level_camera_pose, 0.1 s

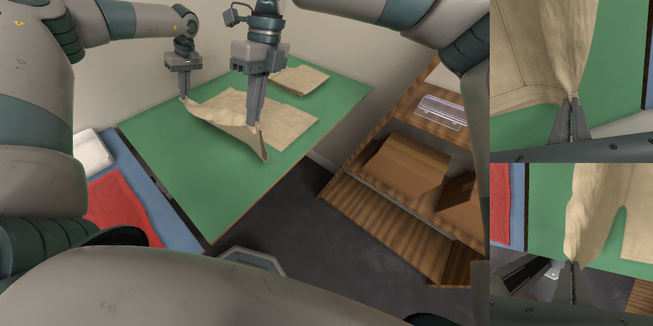R 20 289 341, -9 97 -23, 71 22 67, 4. L -261 420 653, -28 96 -4, -70 -23 -67, 5. Base. Head 14 54. Camera 520, 0 82 58, 100 0 0
R505572335491597477571522567004 L435605413472596496430477433005 B500500500 E500500

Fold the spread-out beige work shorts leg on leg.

R508570338490596476571524567000 L436604414470595496430475433003
